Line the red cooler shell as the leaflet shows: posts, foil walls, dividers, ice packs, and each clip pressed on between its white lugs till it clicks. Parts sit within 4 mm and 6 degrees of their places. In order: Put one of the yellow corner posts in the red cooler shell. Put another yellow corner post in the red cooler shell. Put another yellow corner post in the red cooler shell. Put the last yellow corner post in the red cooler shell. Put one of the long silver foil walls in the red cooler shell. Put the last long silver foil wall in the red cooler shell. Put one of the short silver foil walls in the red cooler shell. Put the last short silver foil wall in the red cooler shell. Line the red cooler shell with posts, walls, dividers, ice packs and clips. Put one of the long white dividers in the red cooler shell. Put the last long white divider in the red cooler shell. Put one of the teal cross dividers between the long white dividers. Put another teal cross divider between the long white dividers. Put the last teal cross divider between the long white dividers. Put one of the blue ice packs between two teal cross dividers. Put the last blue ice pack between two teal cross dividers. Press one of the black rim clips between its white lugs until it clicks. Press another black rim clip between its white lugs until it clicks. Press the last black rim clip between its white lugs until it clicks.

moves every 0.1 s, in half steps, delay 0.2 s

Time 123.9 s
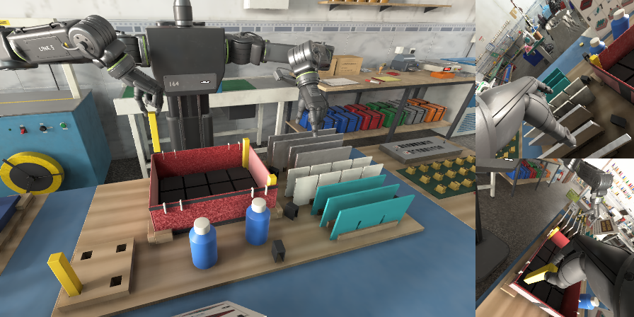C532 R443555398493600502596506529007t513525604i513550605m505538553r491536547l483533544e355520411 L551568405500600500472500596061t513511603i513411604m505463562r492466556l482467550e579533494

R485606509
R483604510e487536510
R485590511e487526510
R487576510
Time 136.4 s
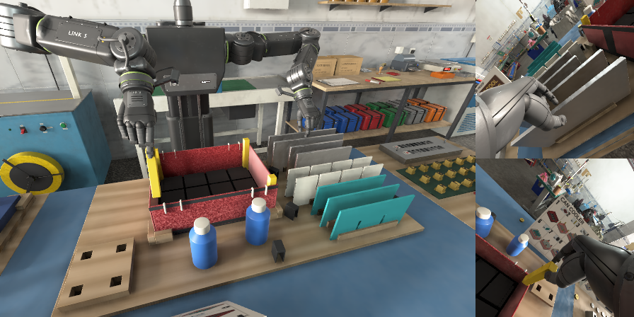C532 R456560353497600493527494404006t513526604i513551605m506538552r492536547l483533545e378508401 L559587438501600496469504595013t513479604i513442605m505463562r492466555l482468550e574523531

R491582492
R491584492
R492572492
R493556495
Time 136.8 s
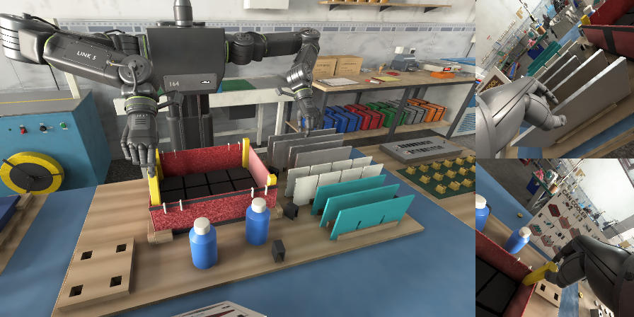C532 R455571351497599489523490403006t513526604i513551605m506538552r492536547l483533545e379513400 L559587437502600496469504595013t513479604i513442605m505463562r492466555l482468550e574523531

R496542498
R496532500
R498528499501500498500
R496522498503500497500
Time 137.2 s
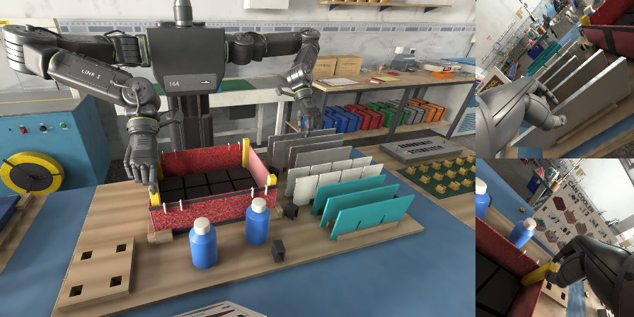C532 R455581350497599489523490403006t513526604i513551605m506538552r492536547l483533545e380519399 L559587437502600496469504595013t513479604i513442605m505463562r492466555l482468550e574523531

R495520496506500496500
R493514495506500496500
R493510495
R496504498503500497500
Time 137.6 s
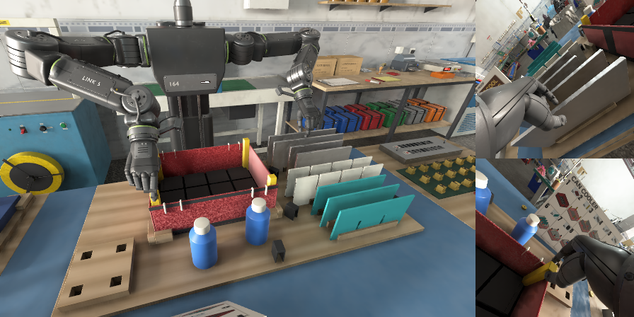C532 R454585349498600491523491403006t513526604i513551605m506538552r492536547l483533545e380521398 L559587437501600496469504595013t513479604i513442605m505463562r492466555l482468550e574523531

hold
hold
hold
Rt501510497i502490497l500499501 Lt500497500i500502500
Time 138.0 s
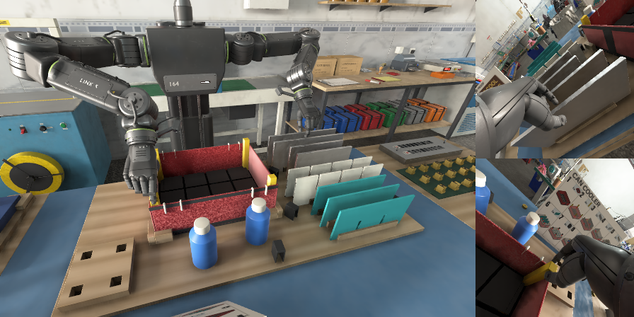C532 R454586349500600493523493403006t513526604i513551605m506538552r492536547l483533545e379522399 L559587437502600496469504595013t513479604i513442605m505463562r492466555l482468550e574523531

Rt500503499i500497499l500500501 Lt500495500i500504500
Rt500499500i500501500l500501500
Rt500499500l500501499 Lt500496500i500504500
Rt500498500i500502500 Lt500496500i500504500
Rt500498500i500502500 Li500504500
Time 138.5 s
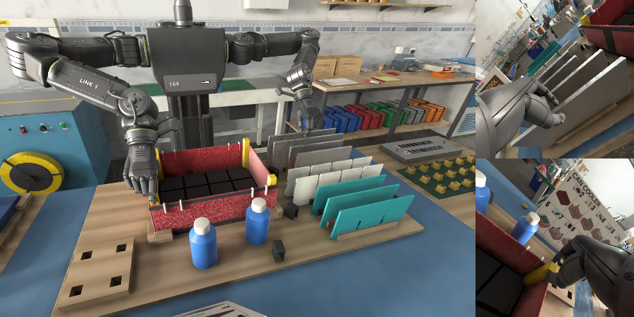C532 R454586349500600493523493403008t513524604i513553606m506538552r492536547l482533545e379522399 L559587437502600496469504595007t513475604i513446605m505463562r492466555l482468550e574523531

Rt500494500i500507500m500500501r500500501l500500501 Lt500496500i500504500
Rt500493500i500509499m500497503 Lt499496500i500504500
Rm500498506r500498505l500500503 Lt499496500i500504500
Ri500504500m500499507r500499503l500500503 Lt500496500i501505500
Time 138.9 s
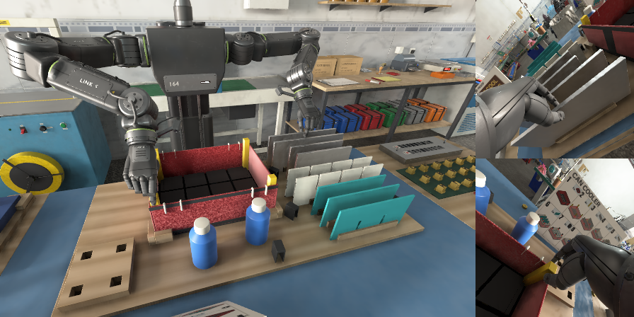C532 R454586349500600493523493403014t512521604i513557606m506538553r492536547l482533545e379522399 L559587437501600496469504595001t513471604i513450605m505463562r492466555l482468550e574523531

Rm499501506r500499506 Lt501496498i501504498
Rl500500502 Lt501491496i501509496m500500498r500500498l501499498
R497496501m500500502r500499504 L497496501t502487494i502513494m500500497
R497482501r500500502l501500501e502484501 L497482501t501487495i502512495r500500497
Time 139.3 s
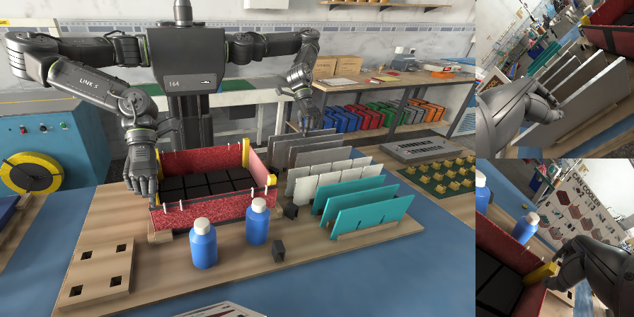C532 R454586349500600493523493403021t512516604i513563605m505536560r492534553l482533548e379522399 L559587437502600496469504595000t513469605i514452606m505463562r492466555l482468550e574523531

R497464503m500500501l501500501 L497462501t501488496m500500497l501500498
R489446506 L499434502r500500498
R474436511502500501500 L499408502m500500497r500500498l500500498
R450440520 L499386502
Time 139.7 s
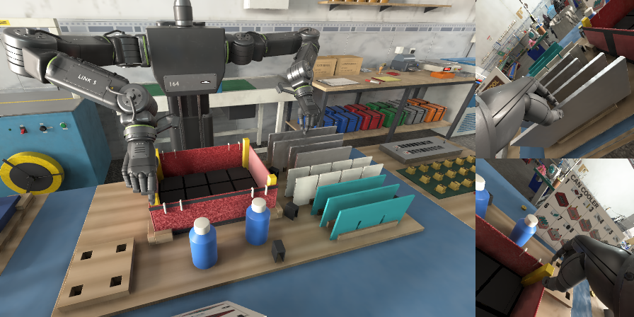C532 R454583349500600493523493403021t512516604i513563605m505536562r492534555l482533550e379520399 L559584437502600496469504595000t513468604i514453605m505463559r492466552l483467547e574522531

R425452529504498500500 L496372500m500500497r500500498l500500498
R400464536504496500500 L490372498
R382474541506494501500e393496563 L484382491m500500498r500500498l500499498
R374478546506494501500e390500575 L472404475
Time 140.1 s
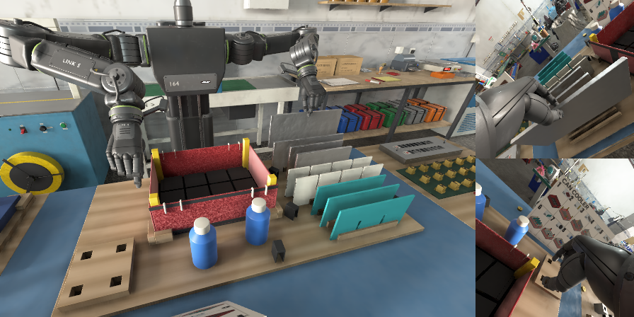C532 R446574352500600494523494403021t512516604i513563605m505537562r492534555l482533550e372516402 L560566437502600496469505595000t513468604i514453605m505463556r492466550l482467545e572520534

R376480547506496501500 L460430461t502488496m500499498r500499498
R401486538506496501500 L456458455
R429492528506498501500 L459480459
R453494519 L464492463
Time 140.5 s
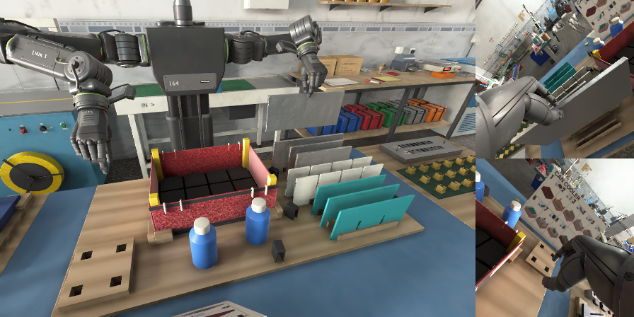C532 R426570359500600496526497404021t512516604i513563605m505537562r492534555l482533550e353516413 L555551433502600496469504595000t513468604i514453605m505462554r492466548l482466544e575522528

R462494517 L467496466498500499500
R465494516503498499500 L466498468
R465494516 L458498460
R463494515 L441498440
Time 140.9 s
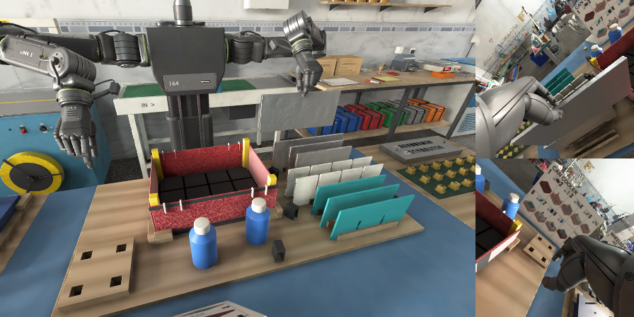C532 R418569361500600499527499404021t512516604i513563605m505537562r492534555l482533550e345518421 L550549427502600496469504595000t513468604i514453605m505462553r492466548l482466544e579525515

R466494514502500501500 L424496419499500497500e494434378
L411496408500500496500e481418361
R487498505502500501500 L406498403e465408359
L405498403e450408363
